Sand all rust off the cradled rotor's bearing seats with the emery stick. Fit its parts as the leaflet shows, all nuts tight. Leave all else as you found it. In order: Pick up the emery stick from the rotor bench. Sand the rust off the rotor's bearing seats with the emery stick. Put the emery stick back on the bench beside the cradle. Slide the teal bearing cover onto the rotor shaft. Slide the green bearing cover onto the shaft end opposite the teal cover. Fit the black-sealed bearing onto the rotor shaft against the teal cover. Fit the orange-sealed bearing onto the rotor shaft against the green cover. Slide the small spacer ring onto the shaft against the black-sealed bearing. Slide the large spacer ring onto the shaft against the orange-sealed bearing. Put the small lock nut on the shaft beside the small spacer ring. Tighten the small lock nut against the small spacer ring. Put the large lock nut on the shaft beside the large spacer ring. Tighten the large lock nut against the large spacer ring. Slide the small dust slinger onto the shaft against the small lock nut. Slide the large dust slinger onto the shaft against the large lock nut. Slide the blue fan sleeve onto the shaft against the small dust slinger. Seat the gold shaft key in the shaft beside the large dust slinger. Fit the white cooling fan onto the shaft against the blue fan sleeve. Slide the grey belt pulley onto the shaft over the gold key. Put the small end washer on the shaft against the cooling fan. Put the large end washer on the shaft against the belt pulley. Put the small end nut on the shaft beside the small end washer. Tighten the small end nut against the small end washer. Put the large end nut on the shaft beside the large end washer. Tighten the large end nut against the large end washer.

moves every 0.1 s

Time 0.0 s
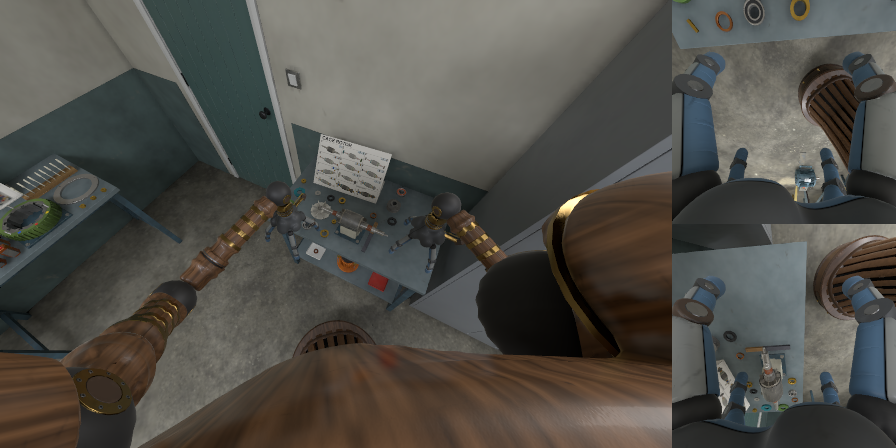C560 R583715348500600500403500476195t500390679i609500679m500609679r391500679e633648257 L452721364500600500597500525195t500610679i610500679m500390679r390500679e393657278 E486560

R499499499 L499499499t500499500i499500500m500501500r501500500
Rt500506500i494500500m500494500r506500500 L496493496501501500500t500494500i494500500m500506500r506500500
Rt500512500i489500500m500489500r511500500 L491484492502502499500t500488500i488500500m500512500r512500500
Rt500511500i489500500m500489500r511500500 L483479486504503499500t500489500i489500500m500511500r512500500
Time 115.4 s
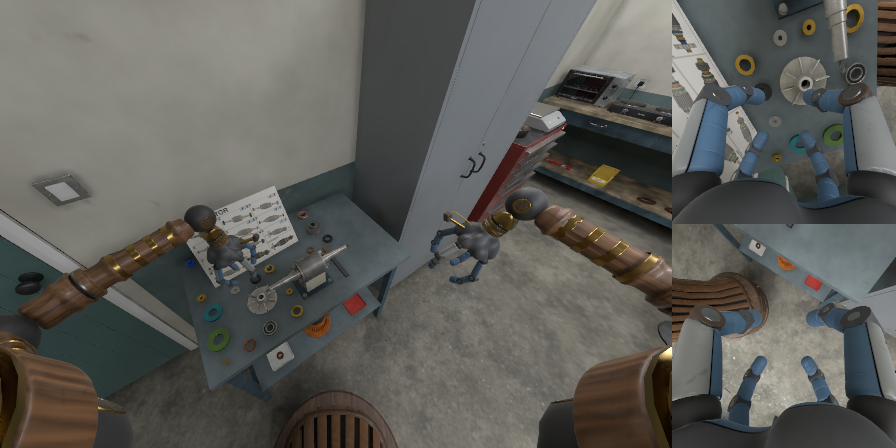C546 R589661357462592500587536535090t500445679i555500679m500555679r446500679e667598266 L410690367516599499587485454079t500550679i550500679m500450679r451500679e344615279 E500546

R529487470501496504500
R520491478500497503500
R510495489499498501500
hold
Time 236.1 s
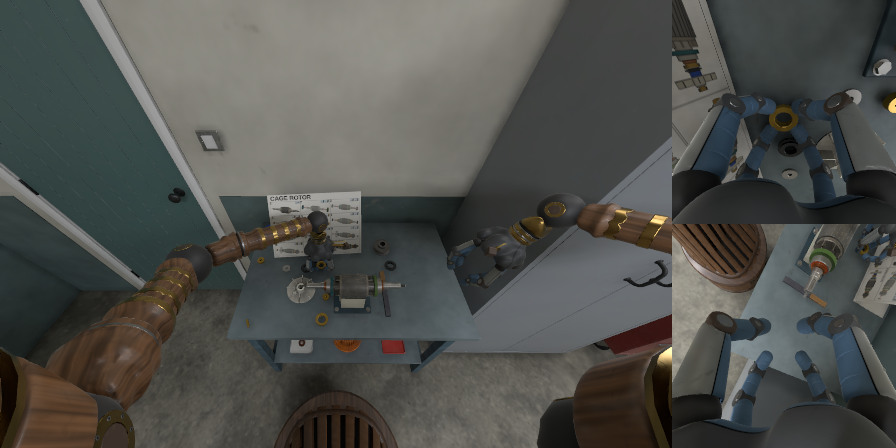C546 R599656347457590499523512597058t500461679i538500679m500539679r461500679e670556259 L481723397500600500571500430037t500528678i529500678m499471677r472501677e403628331 E500546

L499497499t500487493m501519490
L499495499
L499491499
L500488499m502519491
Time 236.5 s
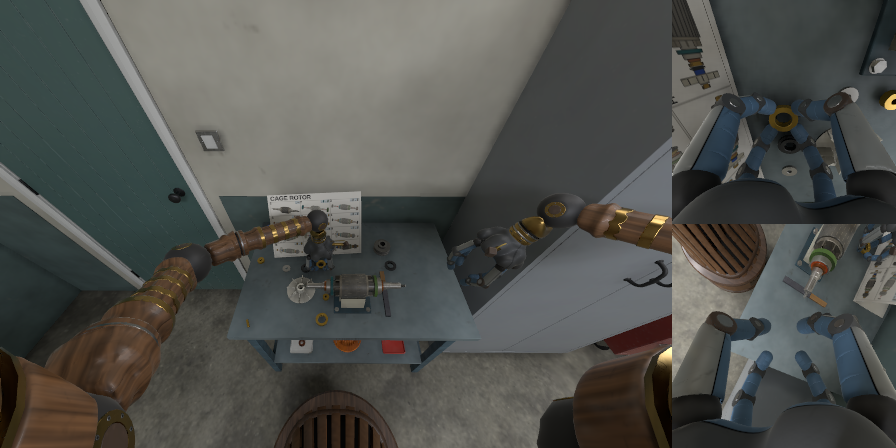C546 R599656347457590499523512597058t500461679i538500679m500539679r461500679e670556258 L481721397500600500571500430037t500528677i529500677m499471677r472501677e403627332 E500546

L499485499
L499485499
L499490499
hold
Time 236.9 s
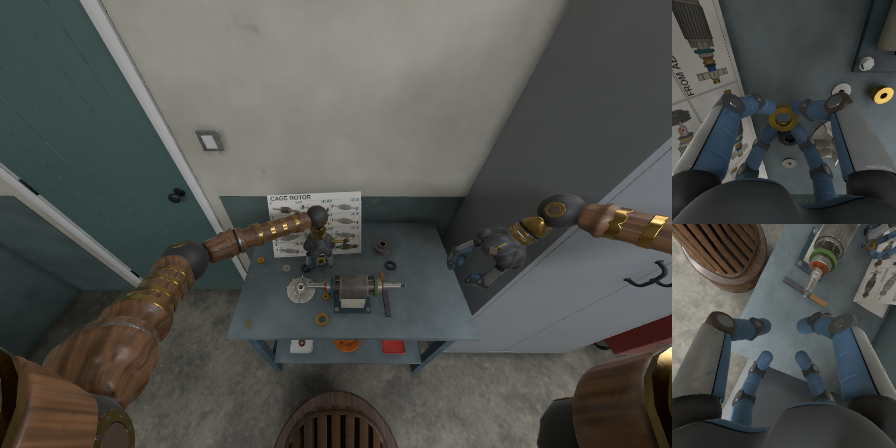C546 R599656347457590499523512597058t500461679i538500679m500539679r461500679e670556259 L481716397500600500571500430037t500528677i529500678m499471677r472501677e401625332 E500546

hold
L496491497499498497500
L493484494498496493500e485499494
L489482491496494489500e477502488
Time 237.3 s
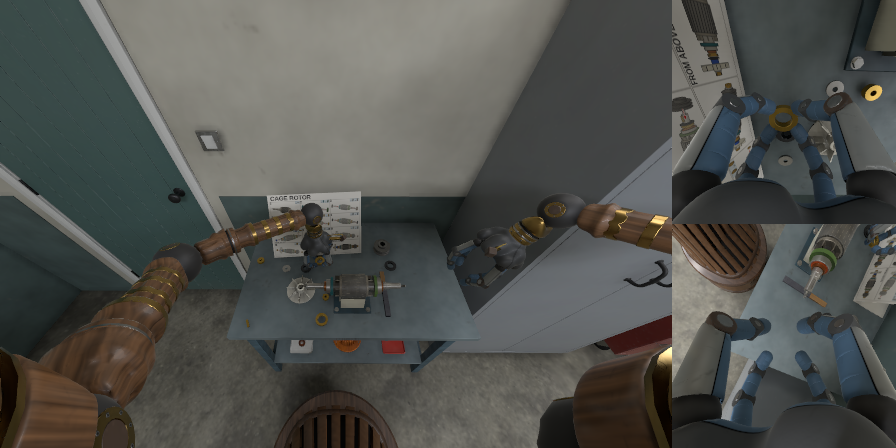C546 R598656347457590499523512597058t500461679i538500679m500539679r461500679e670556258 L480713395504600499573496432037t500528677i529500678m499471677r472501677e397625330 E500546

L487485488493493486500t500488494i480501490m503519490r516498492
L485488487492492485500
L485490487492492485500
L486492487491492485500
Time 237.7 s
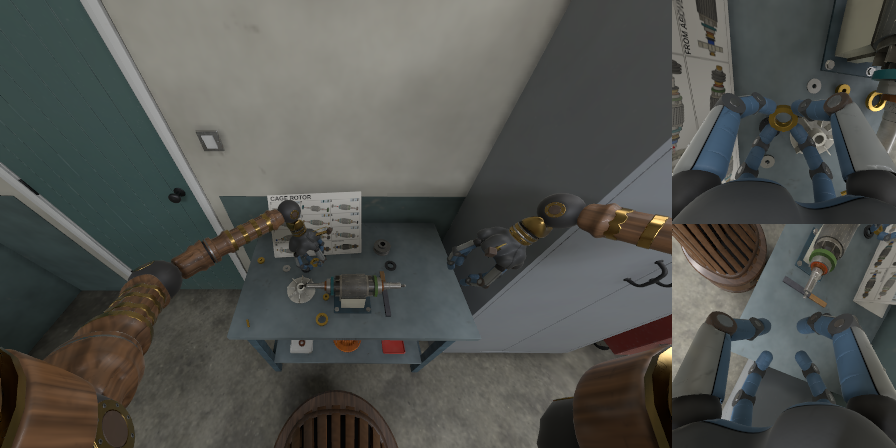C546 R599656347457590499523512597058t500461679i538500679m500539679r461500679e671556259 L475707389529595489577470444037t500528677i529500678m500471677r472500677e386631320 E500546

L486493487491492485500
L486494486491492486500
L486494486491492486500e488515476
L486494485491493485500e490515476
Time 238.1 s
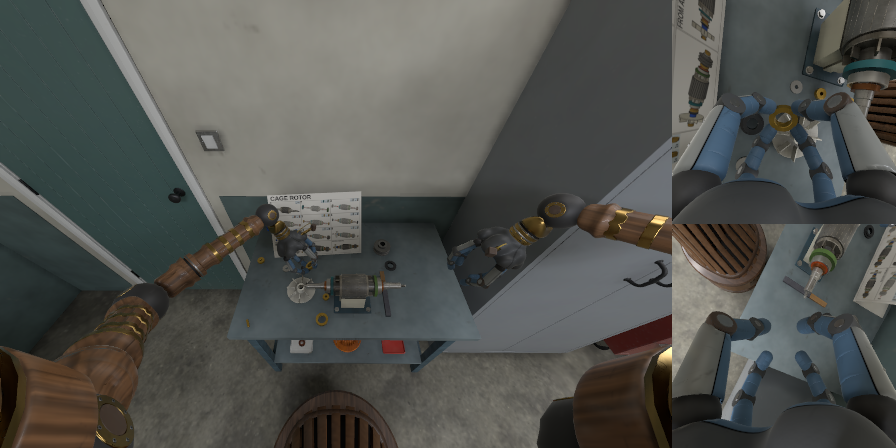C546 R599656347457590499523512597058t500461679i538500679m500539679r461500679e671556259 L470704383551585483574447458037t500528677i529500678m500471677r472500677e380638308 E500546

L486494485492492485500e492517474
L487496483492492485500
L488496482491493485500
L488496482491493485500
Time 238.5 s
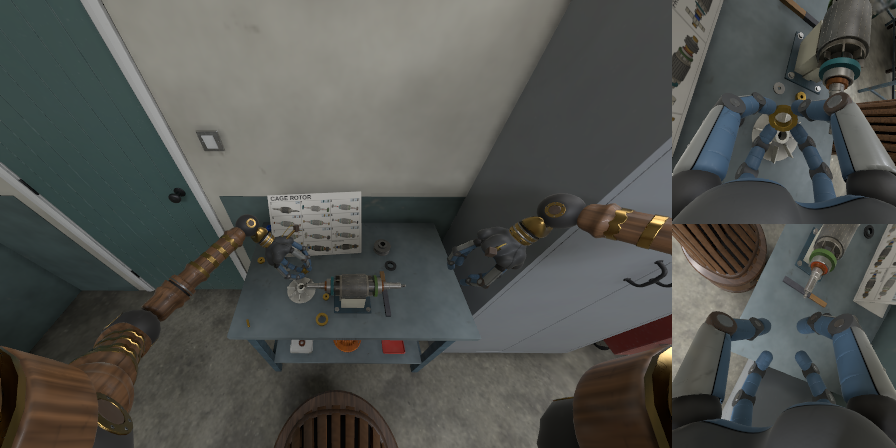C546 R599656347457590499523512597058t500461679i538500679m500539679r461500679e671556259 L466702376570568480564427474037t500528677i529500678m500471677r472500677e377647295 E500546

L488496482492492485500
L489497482493492485500i480499490m502520490r515500493
L490498481493492485500
L491499482492492485500
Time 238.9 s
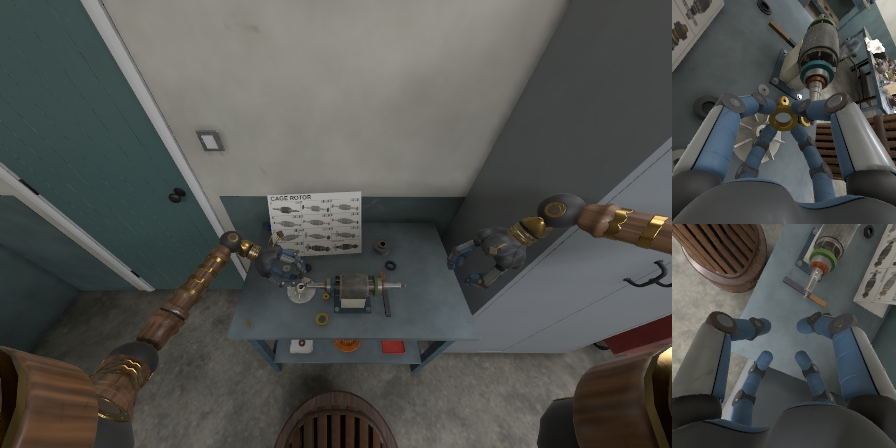C546 R599656347457590499523512597058t500461679i538500679m500539679r461500679e671556259 L463700370584551484550414488037t500528677i529500678m500471677r472501677e379657280 E500546

L492499483492493485500e509517473
L493500483493493485500e511516474
L493501484493492485500
L494501485493492485500
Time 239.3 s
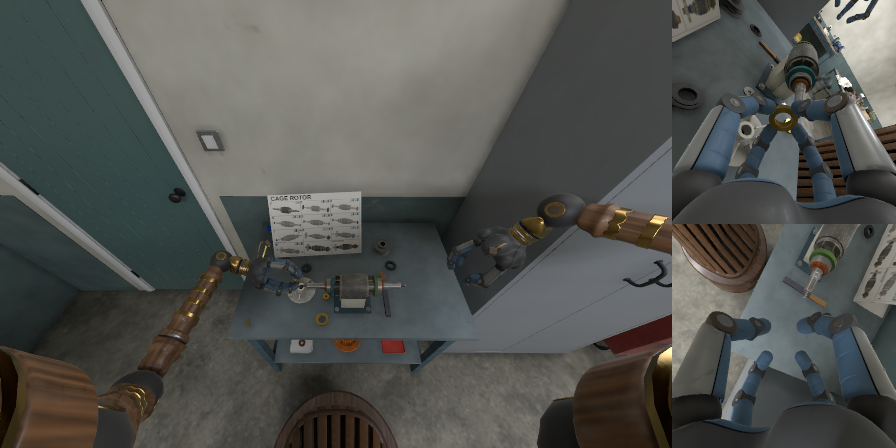C546 R599656347457590499523512597058t500461679i538500679m500539679r461500679e671556259 L460699363596526492527404504037t500528677i529500678m500471677r472501677e384665266 E500546

L496501485493493485500
L499501486493494484500
L501501487493495485500
L503501490495497489500
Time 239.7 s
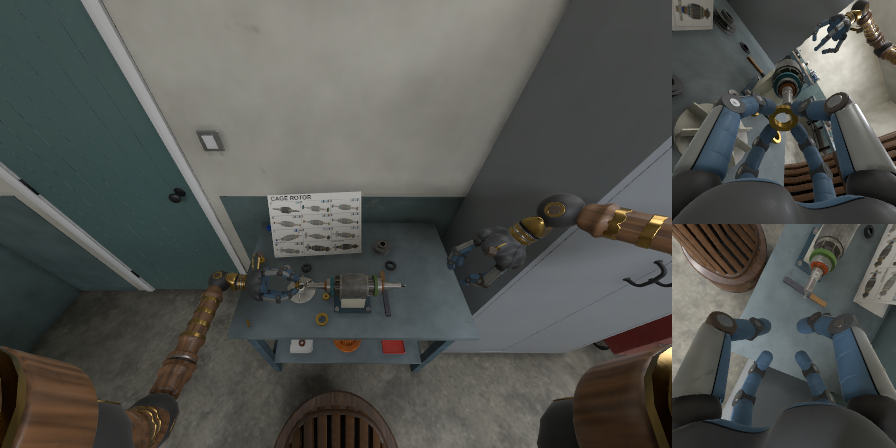C546 R599656347457590499523512597058t500461679i538500679m500539679r461500679e671556259 L460699358600506500506401515037t500528677i529500678m500471677r472501677e395673257 E500546

L504500494497499494500
hold
hold
L499499498500500500500i480500489r515499493
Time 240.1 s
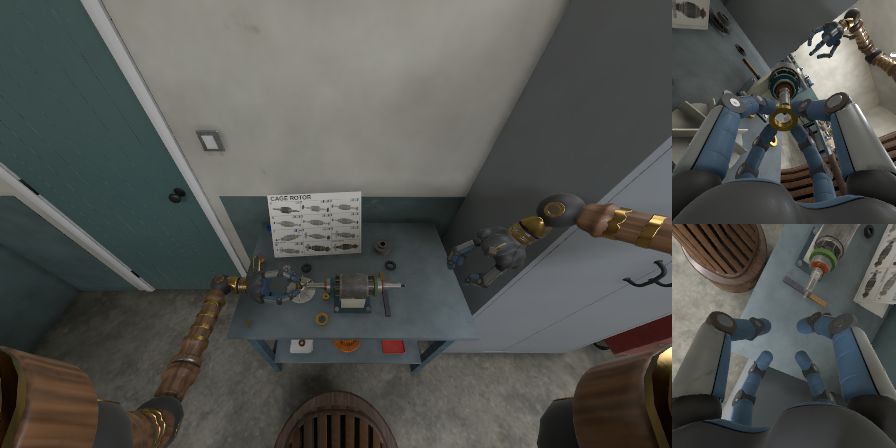C546 R599656347457590499523512597058t500461679i538500679m500539679r461500679e671556259 L461699357600501501500401517037t500528677i529500678m500471677r472501677e397674255 E500546

L499499498
hold
hold
L515499499e504502500
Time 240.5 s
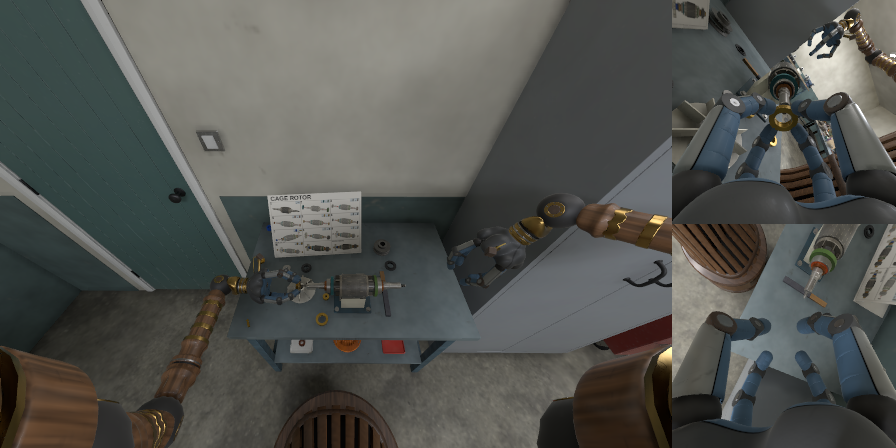C546 R599656347457590499523512597058t500461679i538500679m500539679r461500679e671556259 L461699357600501501500402517037t500528677i529500677m500471677r472501677e398674255 E500546

L531499498e512505499
L538498498e517507499
L536498499e517506499
L524499499e512504500
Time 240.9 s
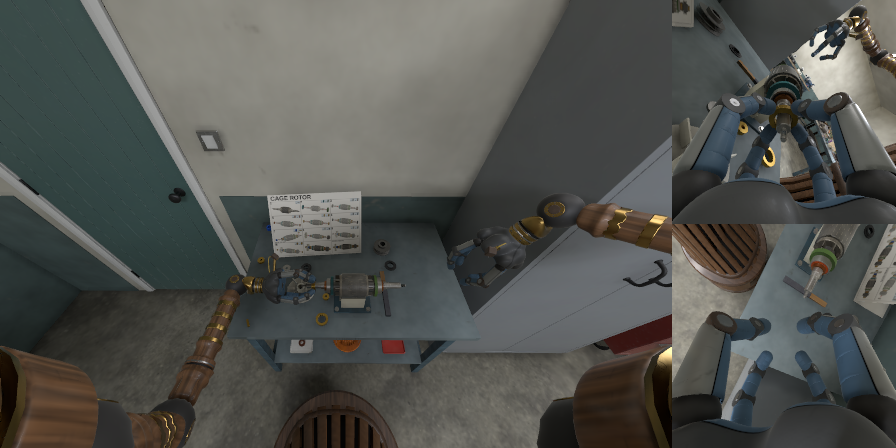C546 R599656347457590499523512597058t500461679i538500679m500539679r461500679e670556259 L476698357600501501500402517037t500528677i529500677m500471677r472501677e404676254 E500546

L512499498e506502500
L505500499e502501501
L504500499e502500501
L504499499e502500501
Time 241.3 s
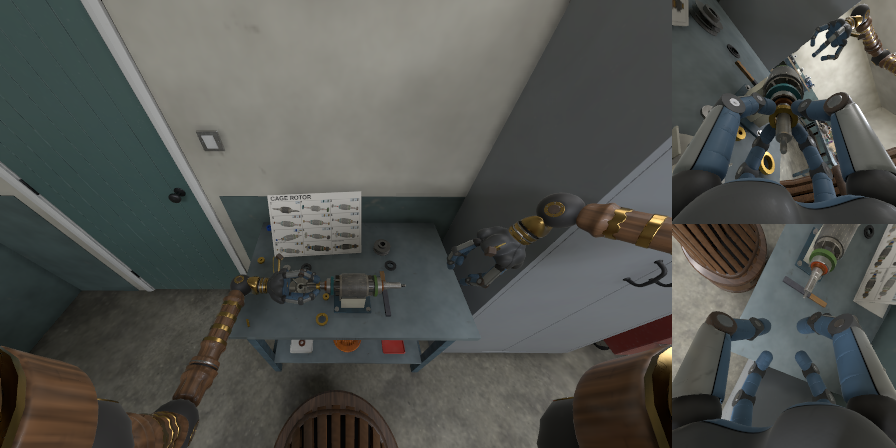C546 R599656347457590499523512597058t500461679i538500679m500539679r461500679e671556259 L480699357600501501500402517037t500528677i529500677m500471677r472501677e406677254 E500546

L504499499
L504499498
L504499498
L505499499
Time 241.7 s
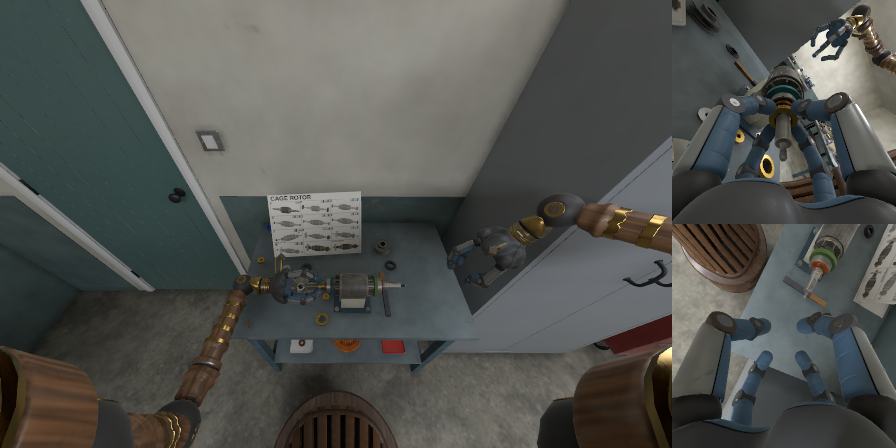C546 R599656347457590499523512597058t500461679i538500679m500539679r461500679e670556259 L482699357600501501500402517037t500528677i529500677m500471677r472501677e407678254 E500546

L506499499i480501489m503520489r515498493
hold
hold
hold
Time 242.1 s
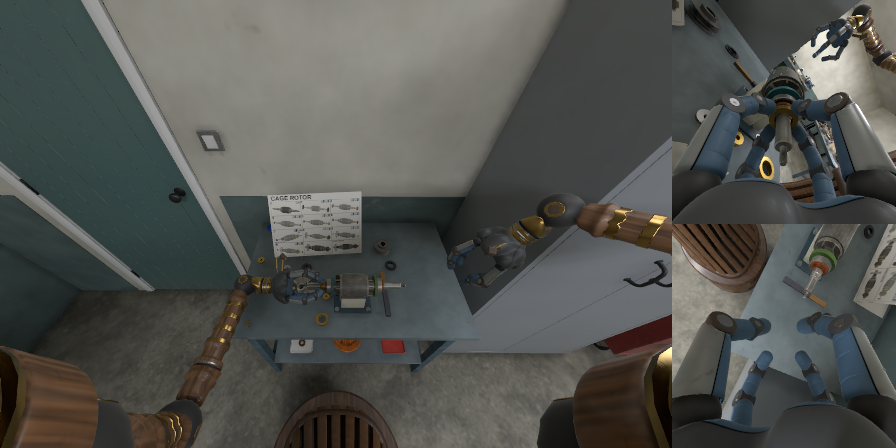C546 R599656347457590499523512597058t500461679i538500679m500539679r461500679e671556259 L483699357600500501500402517037t500528677i529500677m500471677r472500677e408678254 E500546

L501500499508500500500
L501500499518500500500
L500500499531500500500t500489494i481500490m503519490r514498493
L500500499542500500500e508502501
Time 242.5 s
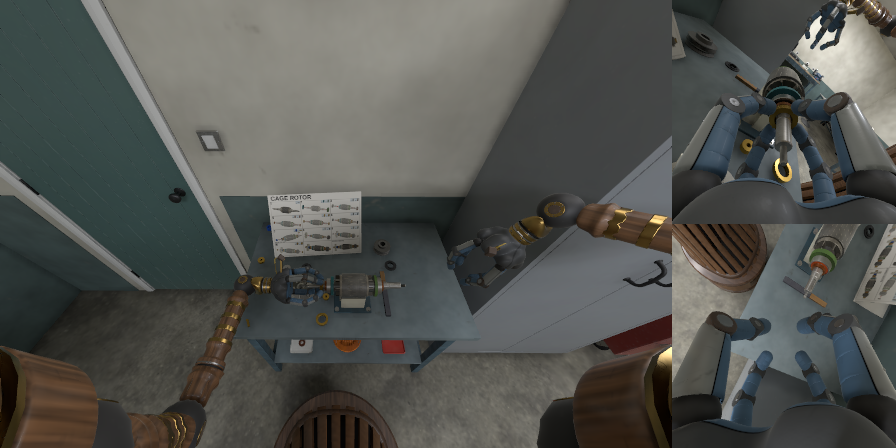C546 R599656348457590499523512597058t500461679i538500679m500539679r461500679e671556260 L483699357600500501501401483037t500528677i529500677m500471677r472501677e410678254 E500546

L501500499547500500500
L501500499548500500500
L501499499549500500500
L501499499549500500500
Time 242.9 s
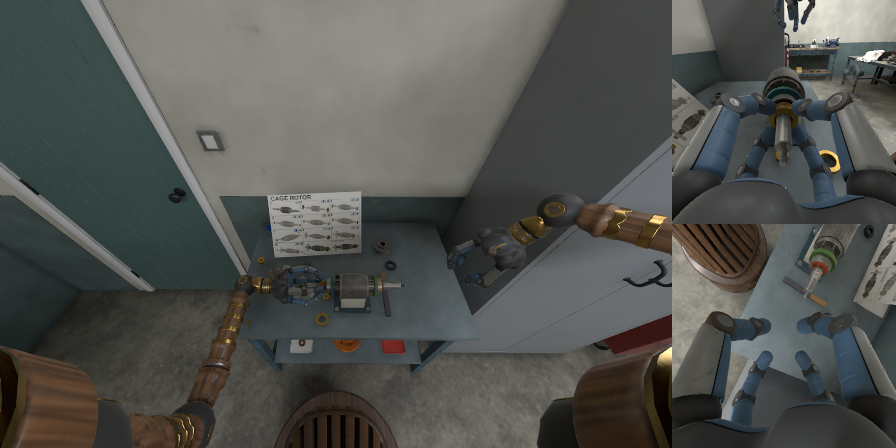C546 R599656348457590499523512597058t500461679i538500679m500539679r461500679e671556260 L483699357600500501501438422037t500528677i529500677m500472677r472501677e415680253 E500546

L500499498548500500500
L500499499548500500500
L501499499548501500500
L501499498548501500500e502500502
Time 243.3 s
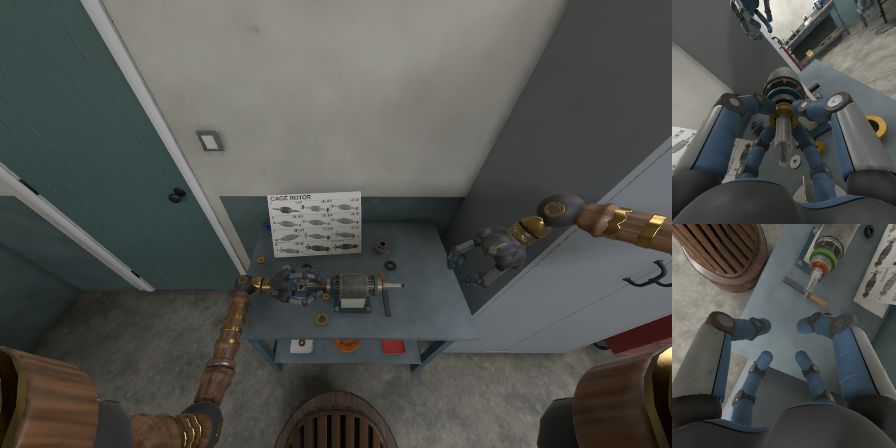C546 R599656347457590499523512597058t500461679i538500679m500539679r461500679e670556259 L483699357600500501501505400037t500528677i529500677m500471677r472501677e419681254 E500546

L500499498549500500500i482501491r514498494
L500499498549500500500
L501499498548500500500e501500502
L501499498548500500500
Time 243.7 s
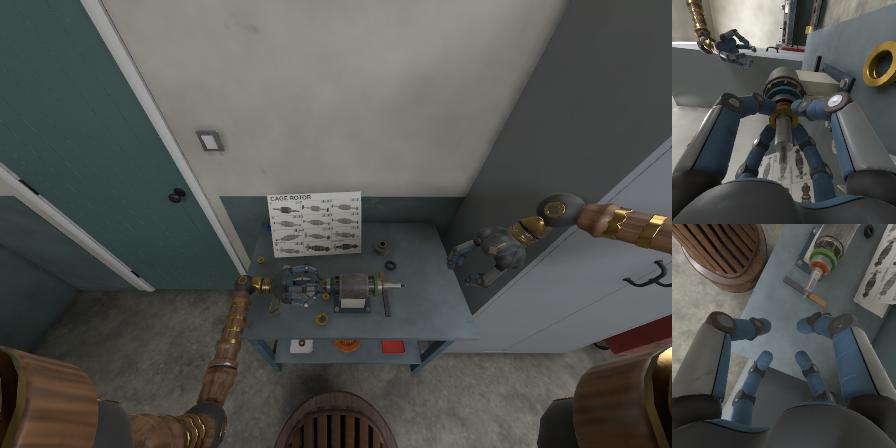C546 R599656347457590499523512597058t500461679i538500679m500539679r461500679e670556259 L483699357600500501501563423037t500528677i529500677m500471677r472501677e421681253 E500546

L500499498548500500500
L500499498548501500500
L500499498548501500500e497500502
L500499498539500500500t500494497i490500495m502510495r508499496
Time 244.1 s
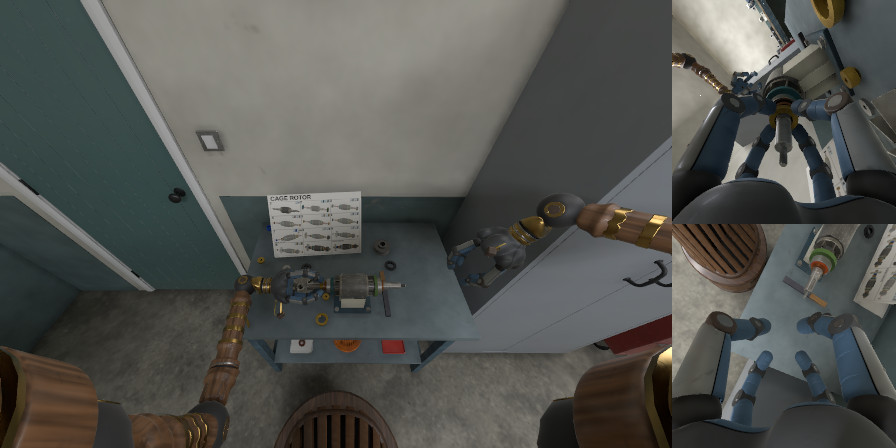C546 R599656347457590499523512597058t500461679i538500679m500539679r461500679e670556259 L483699357600500501500600491037t500528677i529500677m500471677r472501677e423681254 E500546

L500499498520500500500t500499500i499500500m500501500r501500500
L499499498504500500500t500501500i501500500m500499500r499500500
L500500498498500500500t500501500i501500500m500499500r499500500
L500500498489500500500t500502500i502500500m501498500r498500500
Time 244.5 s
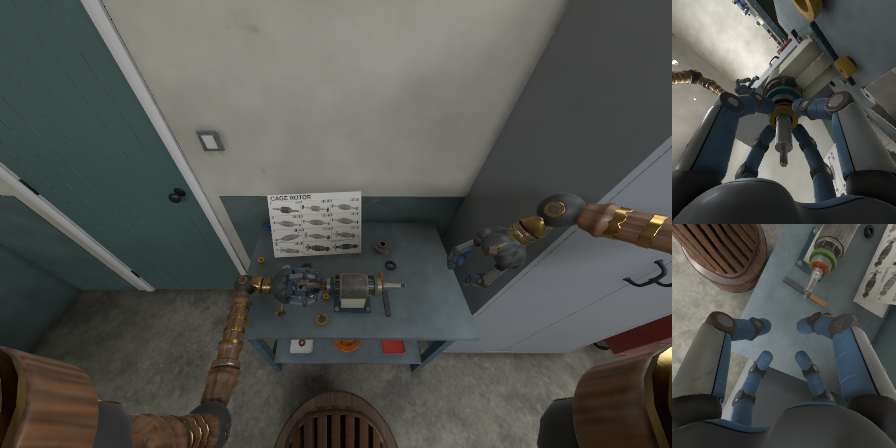C546 R599656347457590499523512597058t500461679i538500679m500539679r461500679e670556259 L483699357600500502500600498041t500530677i531500677m499469677r470501678e424681254 E500546

L500499498471500499500e492498502
L499499498458500499500
L498500499454500500500t500502500i501500500m500499500r498499500
L498500499453500500500e492499502
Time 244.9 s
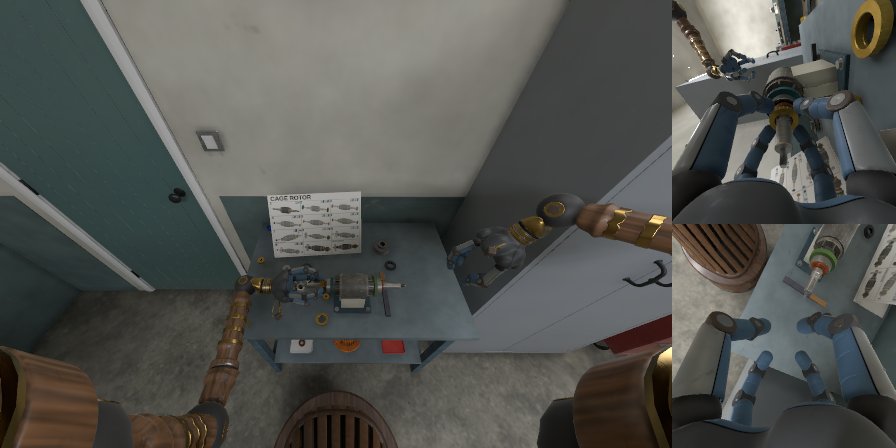C546 R599656348457590499523512597058t500461679i538500679m500539679r461500679e670556260 L484699357600500501501580440045t500532678i532500677m500468677r468501678e422681254 E500546

L499499499453500500500i501500500m500499500e487498502
L499499499454500500500t500502501i502500501m500498501r498500501e470494502
L499499498453500500500t500502501i503500501m500497501r498500501e462491503
L497500498452500500500t500502501r498500501e472493502
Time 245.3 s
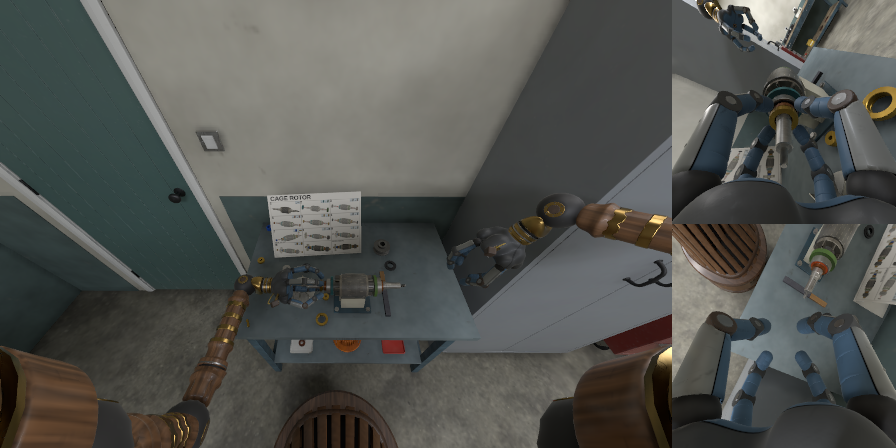C546 R599656347457590499523512597058t500461679i538500679m500539679r461500679e670556260 L483699357600501501501520402049t500534678i534500678m500466678r466500678e412679254 E500546

L498500498452500499500
L500499499452499499500t500501500r499500500e488496502
L500499499452499500500r499500500
L498500499452500500500
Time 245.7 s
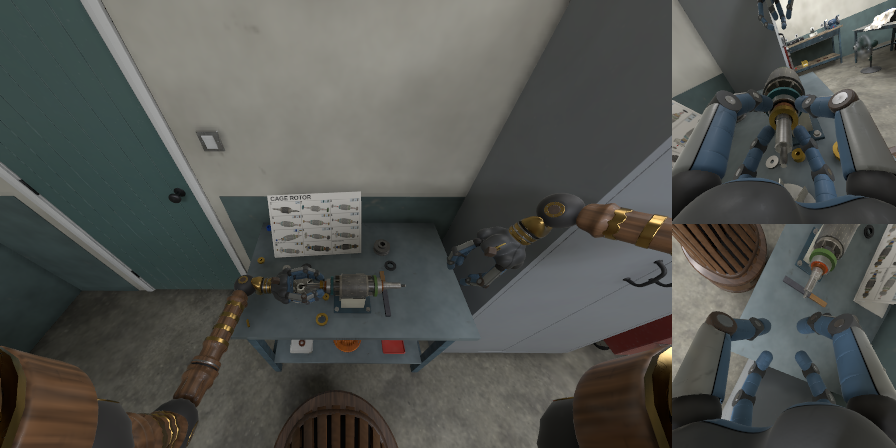C546 R599656347457590499523512597058t500461679i538500679m500539679r461500679e670556259 L483699357600500501501457410051t500535679i535500678m500465678r465500679e405677254 E500546

L499500498451500500500e486495504
L499499499451500500500
L498499499452499499500
L499499499452499500500e485493504
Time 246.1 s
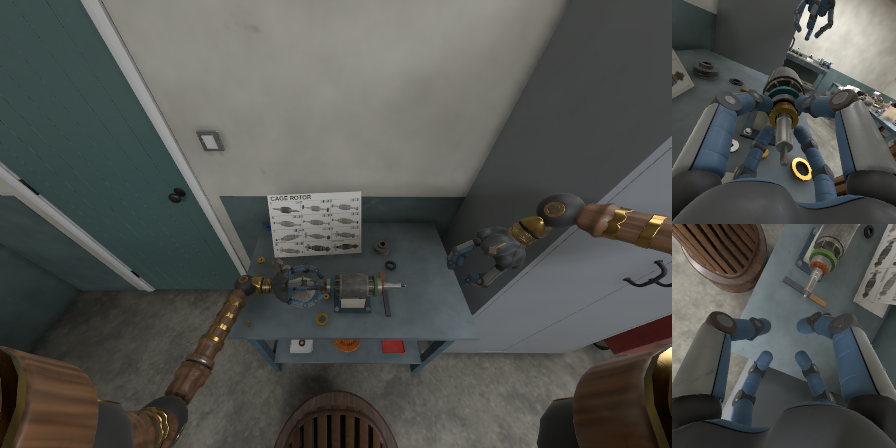C546 R599656347457590499523512597058t500461679i538500679m500539679r461500679e671556259 L484699357600500501500404472051t500535679i535500678m500465678r465500679e400675255 E500546

L499499498452500500500
L499500498451500500500
L499500499450499500500e482491507
L499499499449500500500
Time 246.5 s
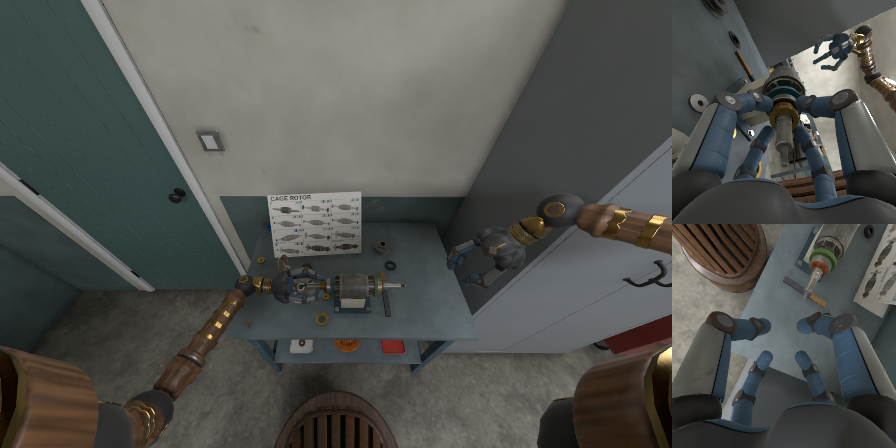C546 R599656347457590499523512597058t500461679i538500679m500539679r461500679e671556259 L484699357600500501500407536051t500535679i535500678m500465678r465500679e392671258 E500546

L498499499449500500500
L499500499450499500500t500496500i497500500m500503500r504500500
L499499499450499500500t500491500i491500500m500509500r509500500e481488510
L499499499456500500500t500489500i489500500m500511500r511500500
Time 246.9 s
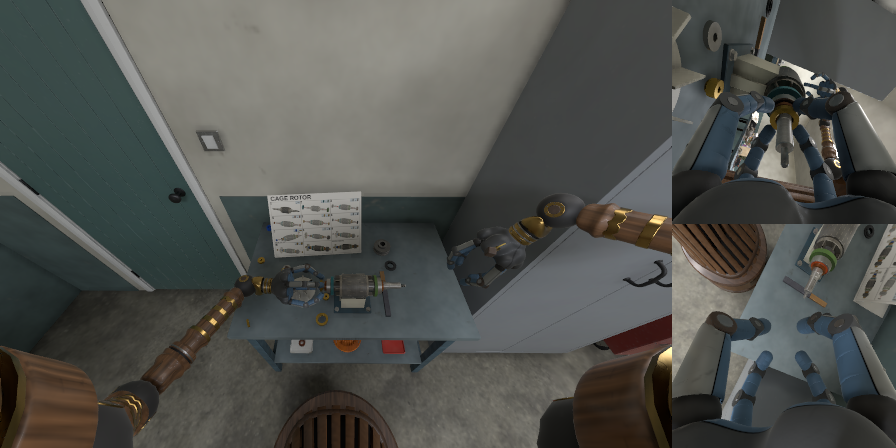C546 R599656347457590499523512597058t500461679i538500679m500539679r461500679e671556259 L484699357600500501499459591044t500532679i532500679m500468679r468500679e384666261 E500546

L498499499475500500500t500498499i496500499m500504499r504500499
Lt500495496i492500495m500508495r509500495
Lt500489493i484500490m500516490r517500490
Lt500487493i482500490m499518490r519501489
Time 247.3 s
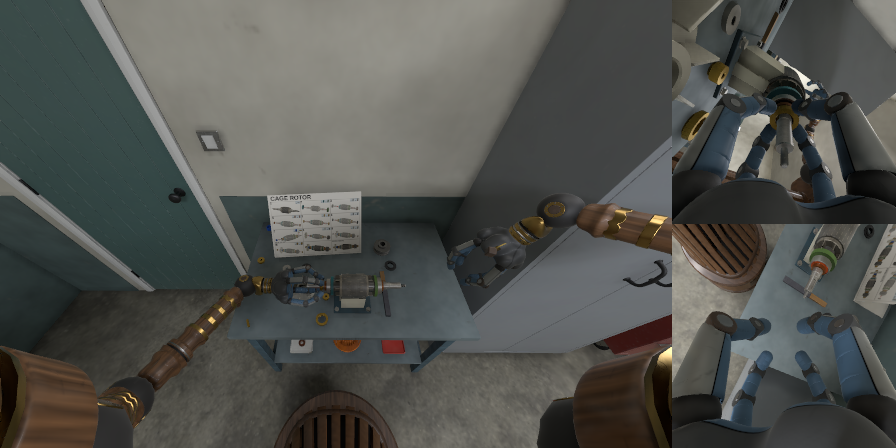C546 R599656347457590499523512597058t500461679i538500679m500539679r461500679e671556259 L484699357600500501499481598037t500529678i528500677m500472677r472500678e381664263 E500546

Lm499516491
Lr517501491
L498500499501500500500
L498500499503500500500
L498500499510500500500
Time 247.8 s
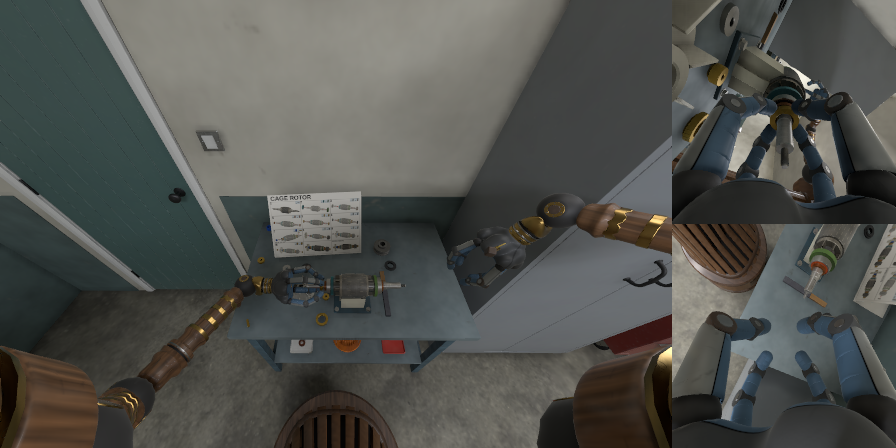C546 R599656347457590499523512597058t500461679i538500679m500539679r461500679e671556259 L484699357600500501499477597036t500528677i528500677m500473677r472501678e381665263 E500546

L498499499528500500500
L498499499544500500500e516511493
L498499499551500500500
L498499499552500500500
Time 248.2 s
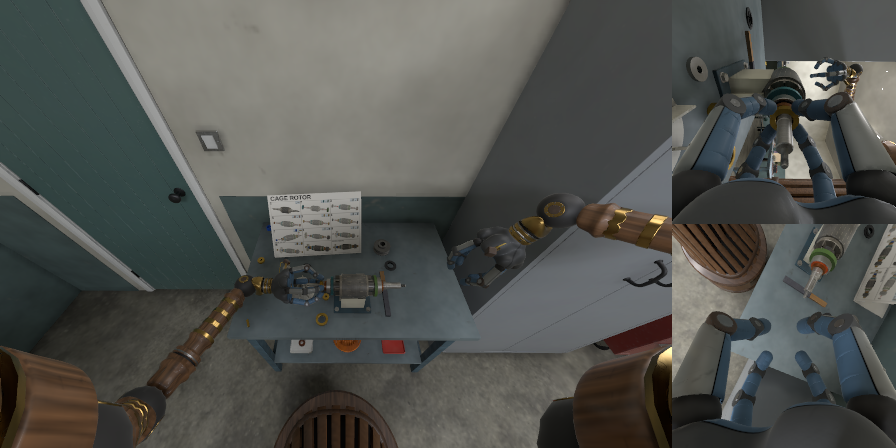C546 R599656347457590499523512597058t500461679i538500679m500539679r461500679e670556259 L484699357600500502499423564036t500528677i528500677m500473677r472501677e388669259 E500546

L498499498552501500500e519510495
L498499498551501500500
L498499498550500500500
L498499498550500500500e515507497
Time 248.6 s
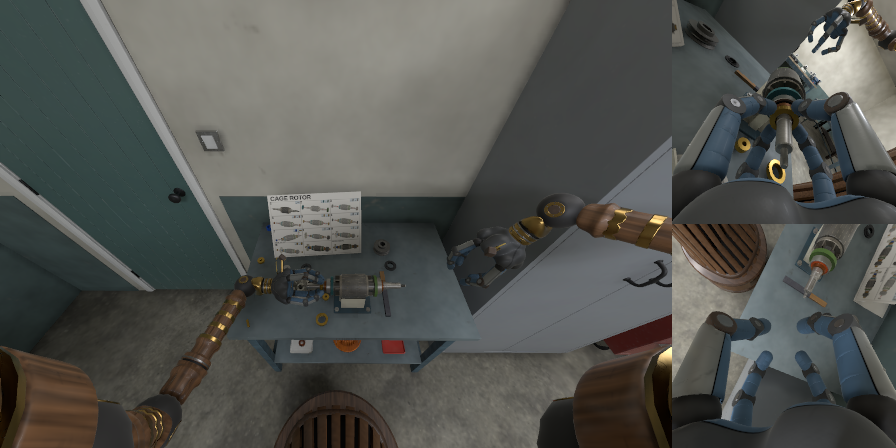C546 R599656347457590499523512597058t500461679i538500679m500539679r461500679e670556259 L484699357600500502501400492036t500528677i528500677m500473677r472500677e396673255 E500546

L498499498549501500500m501516492
L498499498549501500500
L498500498549500500500
L498499498549500500500e512505500
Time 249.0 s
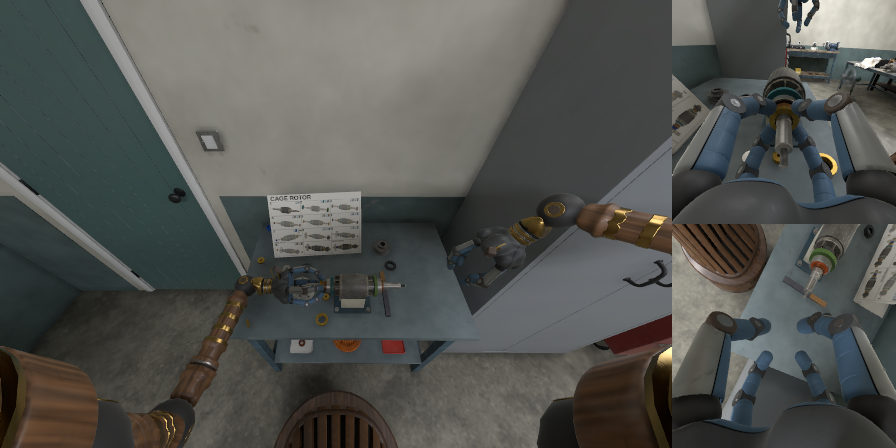C546 R599656347457590499523512597058t500461679i538500679m500539679r461500679e670556259 L484699357600500502502432426036t500528677i528500677m500472677r472500677e403676254 E500546

L498499498549501500500
L498500498549501500500
L498500498548500500500e511503501
L498499498548500500500
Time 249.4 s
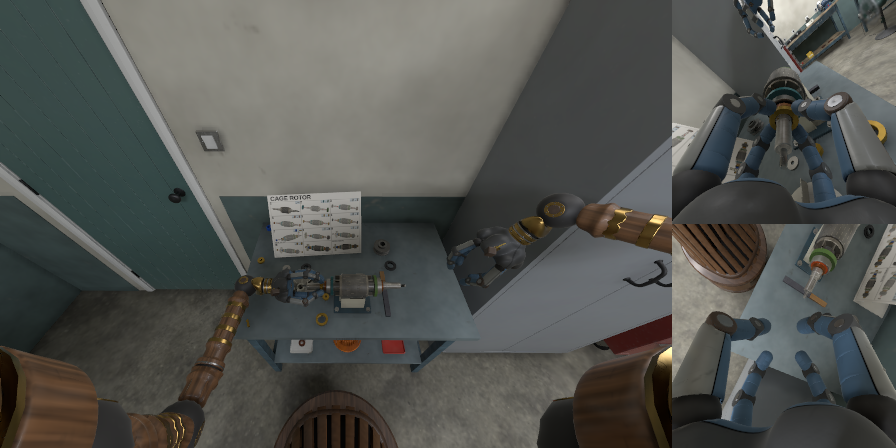C546 R599656347457590499523512597058t500461679i538500679m500539679r461500679e670556259 L484699357600500502502500400036t500528677i528500677m500472677r472500677e409678254 E500546

L498499498549501500500
L498499498548501500500e519505502
L498500498547500500500e527506500
L498500498547500500500
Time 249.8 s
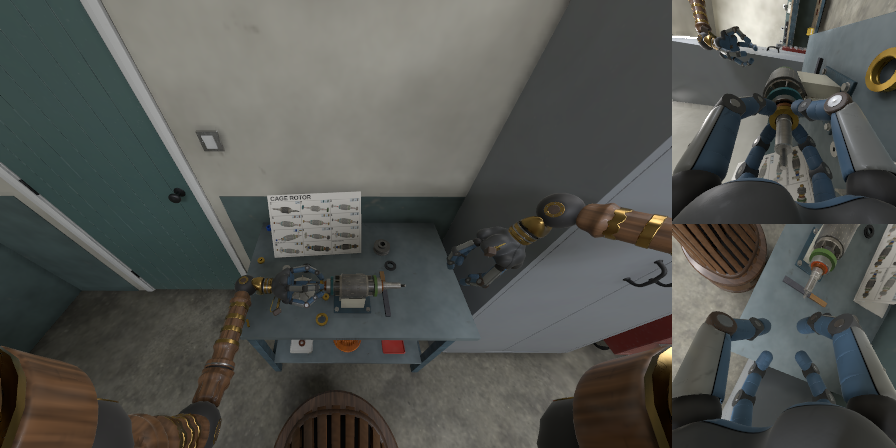C546 R599656347457590499523512597058t500461679i538500679m500539679r461500679e670556259 L484699357600500501501560420036t500528677i528500677m500472677r472500677e418680253 E500546

L498500498547500500500
L498500498547500500500
L498500498546500500500e500500502
L498500498543500501500t500492496i487502494m500512494r513501493
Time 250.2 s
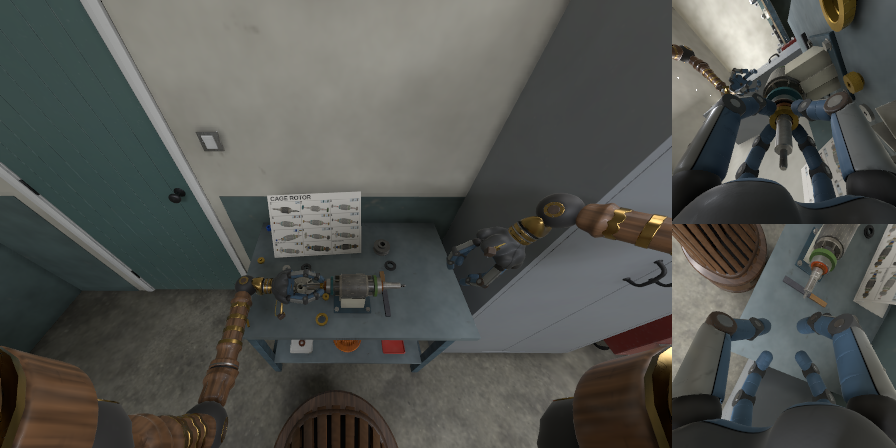C546 R598656347457590499523512597058t500461679i538500679m500539679r461500679e670556260 L484699357600500501500599486036t500528677i528499677m500472677r472500677e422681254 E500546

L498500498527500501500t500497499i496501498m500504498r505500498
Lt500501500i501500500m500499500r499500500
L497500499499500500500t500501500i501500500
L498499499493500500500t500502500i502500500m501499500r499500500
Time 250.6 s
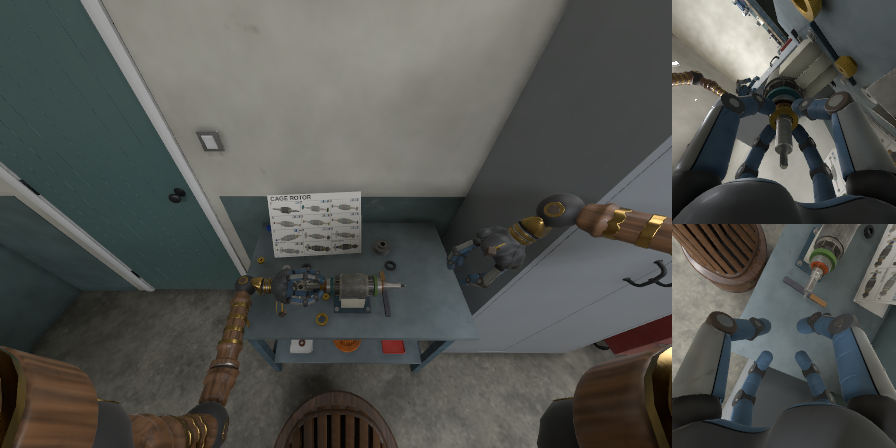C546 R599656347457590499523512597058t500461679i538500679m500539679r461500679e670556260 L484699357600500501500600501040t500529678i529499677m500470678r470500678e422681254 E500546

L499499498478500500500t500502500i502500500m501498500r498500500
L499499498462500500500t500502500i502500500e491499501
L499499499454500500500e482497502
L499500499453500500500
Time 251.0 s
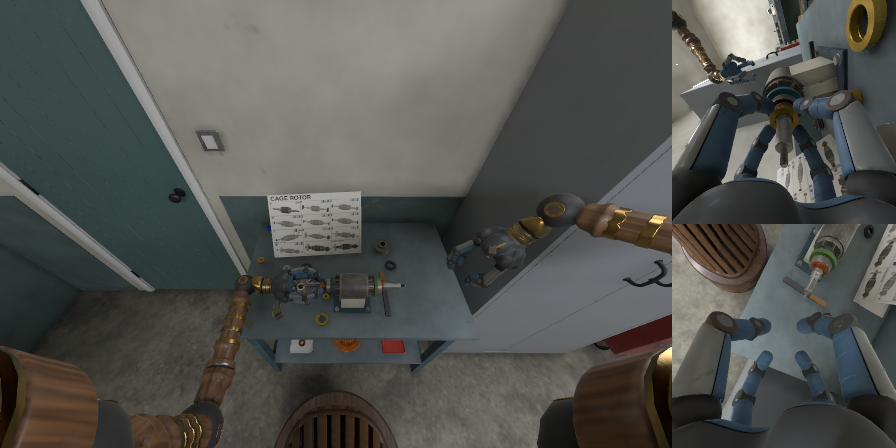C546 R599656347457590499523512597058t500461679i538500679m500539679r461500679e670556260 L483699357600501501500584445044t500532678i532499678m501468678r468500678e419681253 E500546

L499500498454500499500t500502500i502500500m500498500r498500500e490498502
L500499498454500499500t500503501i503500501m499497501r497500501
L499499498453500500500t500503501e491498502
L499499499453500500500i502501501m500498501
